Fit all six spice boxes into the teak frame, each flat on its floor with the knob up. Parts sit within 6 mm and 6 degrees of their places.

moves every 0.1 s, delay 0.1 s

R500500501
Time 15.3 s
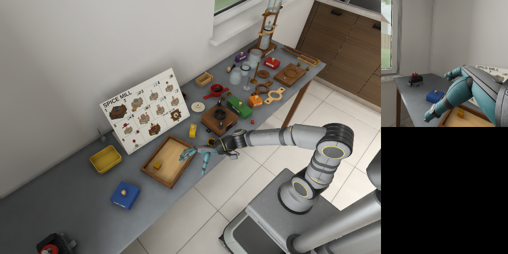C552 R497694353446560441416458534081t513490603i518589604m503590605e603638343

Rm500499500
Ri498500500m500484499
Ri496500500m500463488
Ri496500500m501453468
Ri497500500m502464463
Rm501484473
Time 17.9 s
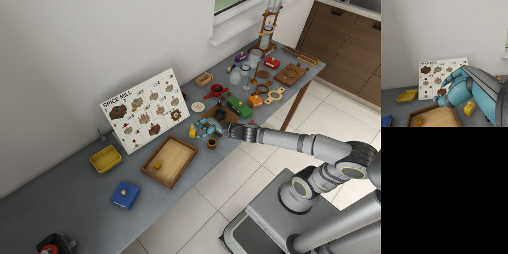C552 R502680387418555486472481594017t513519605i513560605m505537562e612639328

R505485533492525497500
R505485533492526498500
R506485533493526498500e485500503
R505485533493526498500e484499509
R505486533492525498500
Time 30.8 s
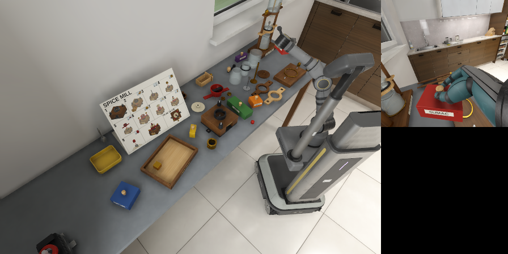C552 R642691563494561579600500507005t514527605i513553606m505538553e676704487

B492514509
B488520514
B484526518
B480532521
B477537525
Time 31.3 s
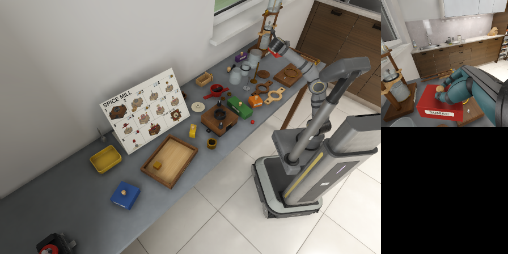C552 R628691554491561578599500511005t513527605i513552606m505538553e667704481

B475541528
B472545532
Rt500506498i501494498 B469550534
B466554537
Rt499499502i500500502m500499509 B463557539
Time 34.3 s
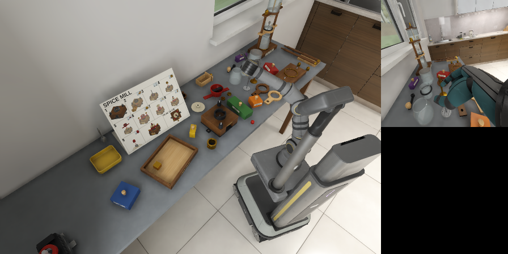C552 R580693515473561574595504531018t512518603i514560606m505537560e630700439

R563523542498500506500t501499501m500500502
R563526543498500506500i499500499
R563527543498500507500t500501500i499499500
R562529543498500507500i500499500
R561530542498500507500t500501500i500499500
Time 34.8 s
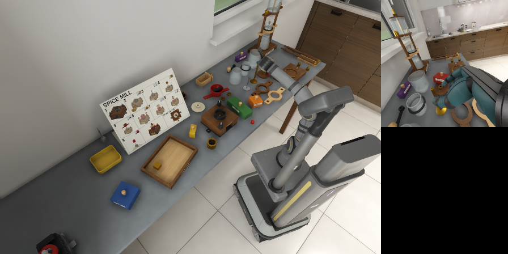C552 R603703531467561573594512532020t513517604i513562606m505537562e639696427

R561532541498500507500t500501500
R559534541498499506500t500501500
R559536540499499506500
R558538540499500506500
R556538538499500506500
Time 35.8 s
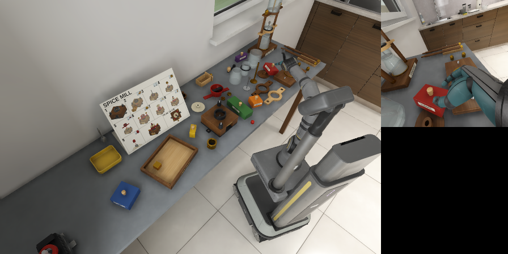C552 R641727557458558570591527532019t513518604i513561606m505537562e647698436

hold
R501500501
R501500501
hold
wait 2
R497506508
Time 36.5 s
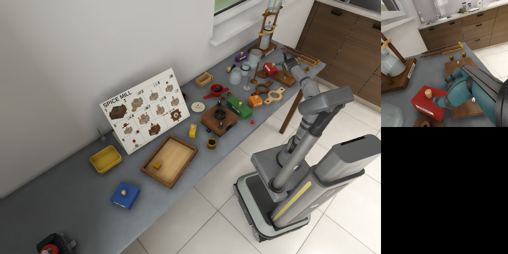C552 R642727558458558570591527532019t513518604i513561606m505537562e647698437

R494512516
R492518524
R491520527t500502500i500497500
R491519526t500503499i500496499
R492517523t501507499i501492498m500500498
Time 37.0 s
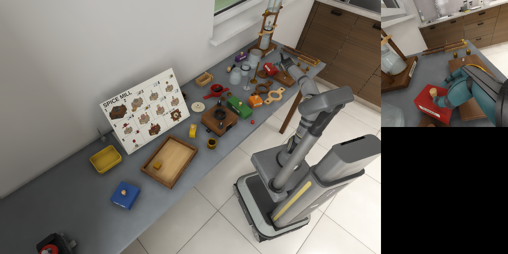C552 R640732564458558570591527532017t513518604i513560606m505537562e649700443

R495511516t500499500i500499500m500499500
Rt500502500i500497500
Rt499499501i499503501m500500501
Rt500503500i500498500
Rt500501500i500499500
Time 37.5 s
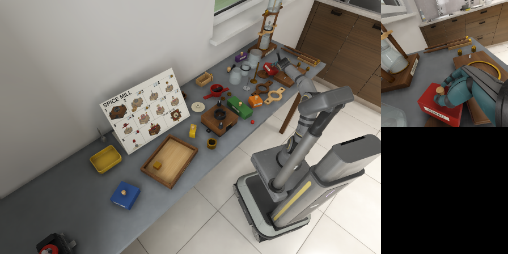C552 R638736569458558570591527532012t513522604i513556605m505536562e649703449

R500500500t500505500i500496500
Ri500496500
Ri500496500
Rt500499500i500496500
Rt500503499i500497499
Rt501508498i501494498m500500498
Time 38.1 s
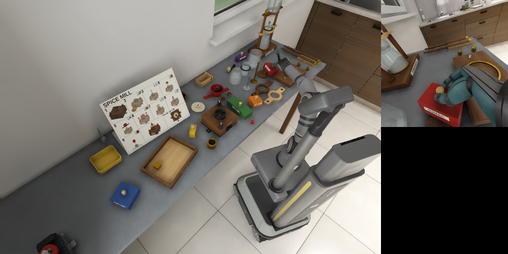C552 R638736569458558570591527532008t513524605i513552606m505537562e649703449

Rm500500497
Rt501508498i501493498
Rm500500497
hold
Rm500500497
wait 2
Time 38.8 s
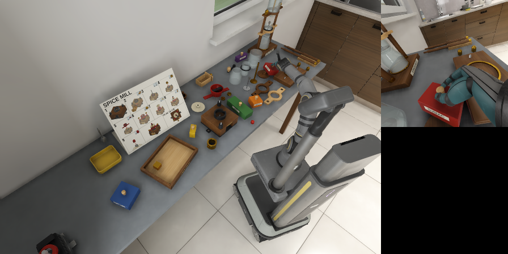C552 R638736569458558570591527532006t513526604i513552605m506537556e649703449

R500494500501499496500m500500498
R500488500502499493500
R499480500504500488500
R499475500505500485500m500501498
R498472499505500483500
R498470495505500482500
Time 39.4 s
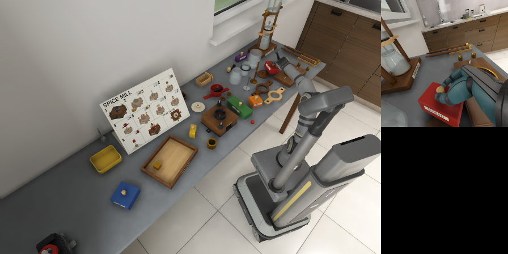C552 R638731569463560571593517533006t513526604i513552605m506537554e648703449

R495466484504500487500
R492462471503501492500
R486457459
R480453452
R472449453500501500500
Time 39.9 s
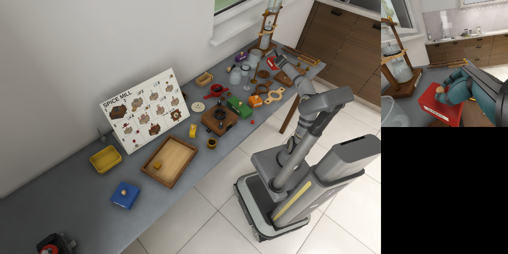C552 R636719562473561574594501533006t513526604i513552605m506538553e645700442

R464447460
R457446478500501500500
R453448496
R458456511500501500500
R467467518
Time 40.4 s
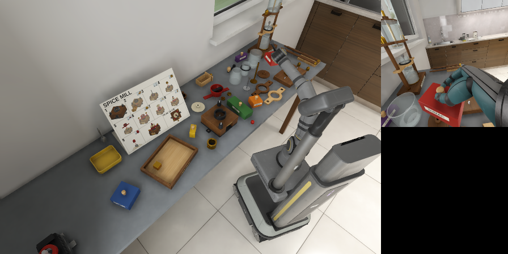C552 R623699550474561575595500533006t513526604i513552605m506538553e641698437

R480480516
R490490510500501501500
R497495505
hold
hold
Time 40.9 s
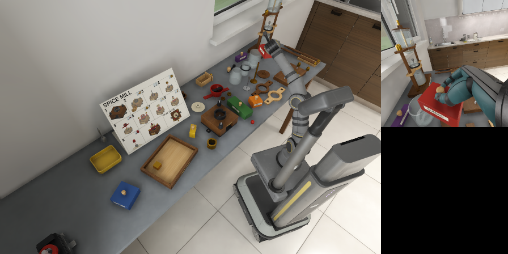C552 R614691554475561575595501532006t513526604i513552605m506538553e635705452

hold
hold
hold
B498504506
B494512516
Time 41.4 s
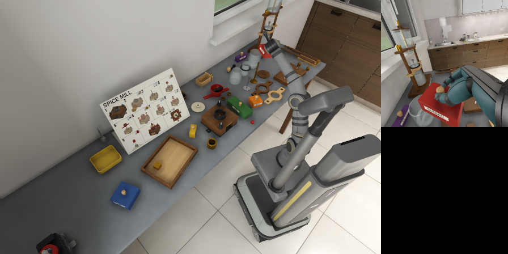C552 R614690555475561575595501531006t513526604i513552605m506538553e635705452

B489523528
B485532539
B481540550
B477547559
B473553567
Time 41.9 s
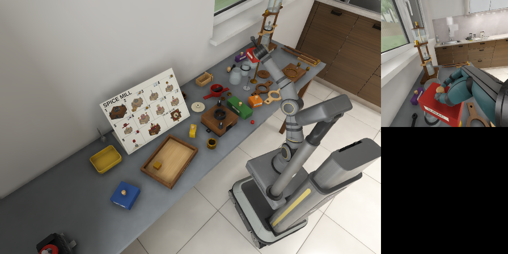C552 R584690538465561571590501543006t513526604i513552605m506538553e615705436

B470558574
B467561579
B466563582
B466564583
B466564582
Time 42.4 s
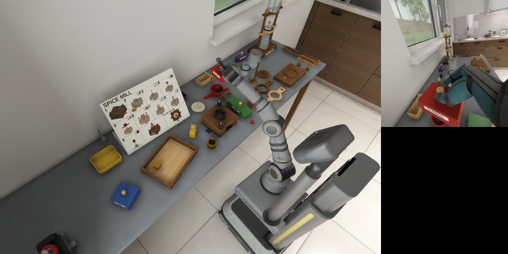C552 R533690495449561561577501564006t513526604i513552605m506538553e590705407

B467562580
B469559576
B472554570
B476549561
B479542552
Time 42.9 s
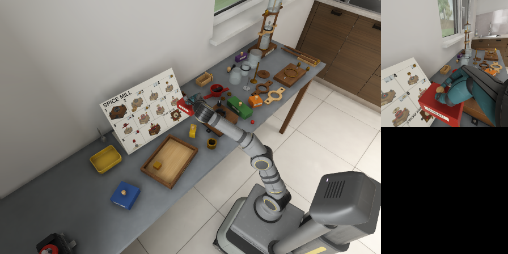C552 R490690434435561545557501582006t513526604i513552605m506538553e569705365

B484534543
B488524532
B493515520
hold
hold
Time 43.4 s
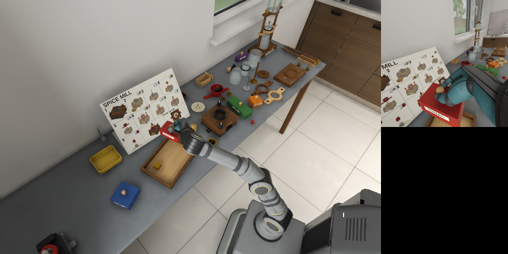C552 R475690398429561535544501590006t513526604i513552605m506538553e563705341

hold
R500500500
hold
hold
R500501499
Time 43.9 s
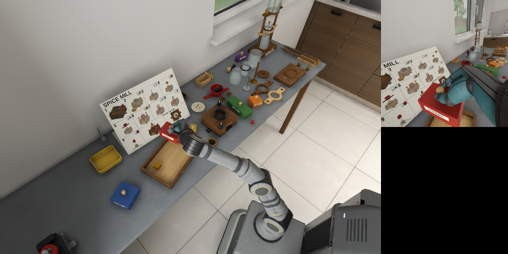C552 R475690398429561535544501590006t513526604i513552605m506538553e563705341

R498508493
R496518485
R493532475500501500500
R491543466
R489551460
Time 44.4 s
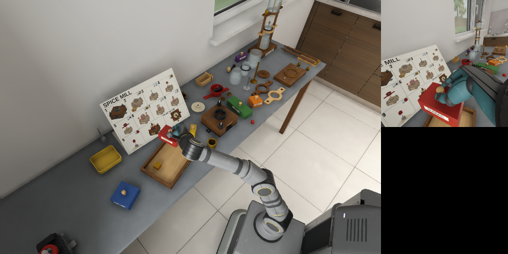C552 R474695395429561535545501590006t513526604i513552605m506538553e565703340

R489554457499501500500
R488555456499501500500
R489553457
R490547463
R492538470500501499500
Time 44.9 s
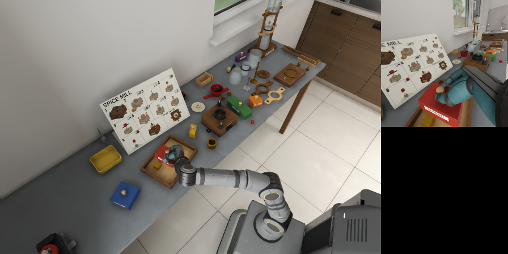C552 R469716377429561536546501589006t513526604i513552605m506538553e569701334

R495524481
R498513490
hold
hold
R500500500
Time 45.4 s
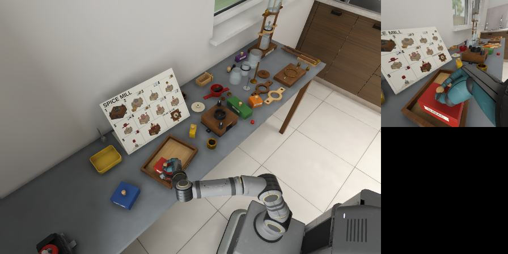C552 R467724371430561537547501588006t513526604i513552605m506538553e567701334

hold
R500500500
R501504499500499500500
R502509498501498500500
R502513498
R501514499
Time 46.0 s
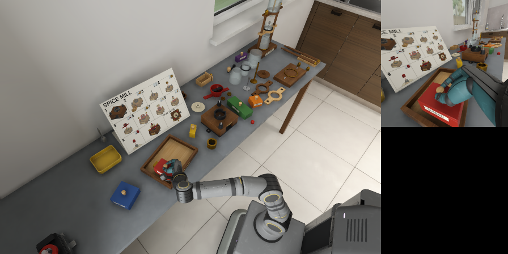C552 R467726370430561536546500589006t513526604i513552605m506538553e568701333

R500511500
hold
hold
hold
hold
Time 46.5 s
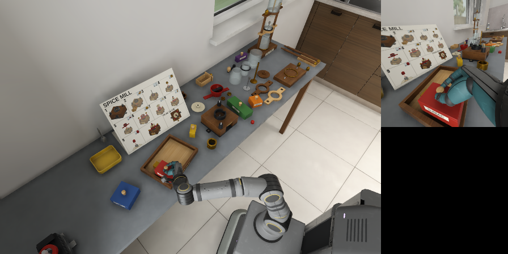C552 R467729370429561536545500589006t513526604i513552605m506538553e568701333

R499500502
R497501503t499507498
R496500504
R496500504
R497501503
R499502502
